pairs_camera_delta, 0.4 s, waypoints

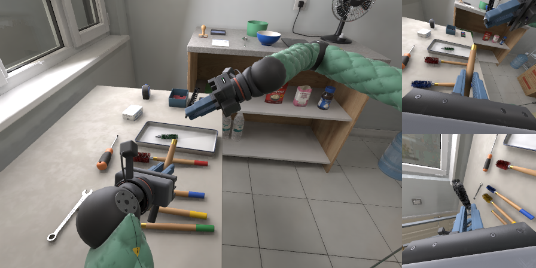R -24 -54 572, -89 42 14, 34 42 84, 11. L -85 83 528, 24 -19 95, 96 16 -21, 16. Camera 577, 4 -81 -59

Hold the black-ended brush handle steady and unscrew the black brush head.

R: position x=+0 y=-63 z=+53 rotation rx=+0.0 ry=+0.1 rz=+0.0 grip=-11 | L: position x=+0 y=-6 z=+39 rotation rx=-6.9 ry=-14.5 rz=-15.1 grip=-16
